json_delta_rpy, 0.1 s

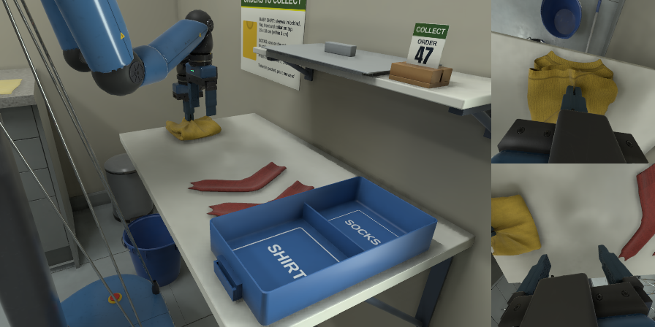R 417 51 967, 0 -1 -100, 12 -99 1, 89. L 450 275 866, 0 0 -100, 100 3 0, 2. Base. Camera 73 -860 1257, 43 79 -44, 88 -47 1

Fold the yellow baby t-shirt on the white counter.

{"left": {"position": {"x": 0.1, "y": 2.2, "z": 0.3}, "grip": 0.00}}
